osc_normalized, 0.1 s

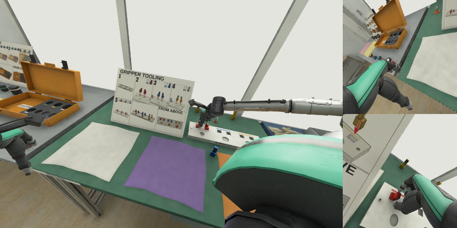R 393 -541 868, 8 0 -100, 59 -81 4, 16, tips 15 25 125, 15 68 126, 6 43 73, -10 41 65, -21 40 59. L 568 119 914, 0 0 -100, -100 0 0, 96, tips 15 12 123, 21 -106 124, 4 -106 125, -13 -107 122, -28 -104 102. Base. Head -40 29. Camera 143 -59 1275, 58 -57 -58, -64 -76 11

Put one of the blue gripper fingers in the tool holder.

[0.001, -0.001, 0.029, 0.000, 0.000, 0.000, 0.59, -0.001, -0.021, 0.000, 0.003, 0.029, 0.000, 0.000, 0.000, 0.000, 0.000, 0.000, 0.000, 0.000, -0.007, 0.007, 0.000, 0.000, 0.000, 0.000, 0.000, 0.000, -1.00, 0.000, 0.000, 0.000, 0.000, 0.000, 0.000, 0.000, 0.000, 0.000, 0.000, 0.000, 0.000, 0.000, 0.000, 0.000, 0.000, 0.000, 0.000, 0.000, 0.000]
